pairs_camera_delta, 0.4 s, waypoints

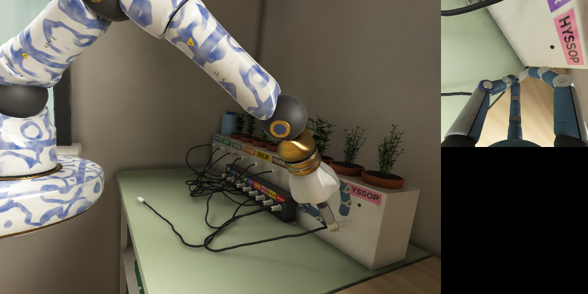R 222 150 511, 48 78 40, 73 -10 -68, 19, tips 0 -5 147, 31 18 147, -8 7 147. Base. Camera 321, 8 -98 -17

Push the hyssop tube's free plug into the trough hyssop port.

position x=+24 y=-33 z=+5 rotation rx=+0.9 ry=-5.0 rz=-3.5 grip=-15 thumb thumb_x=+0 thumb_y=+7 thumb_z=-3 index index_x=+0 index_y=+0 index_z=+0 middle middle_x=+6 middle_y=-6 middle_z=-4 | base forward=+0 left=+0 turn_left=+0.0
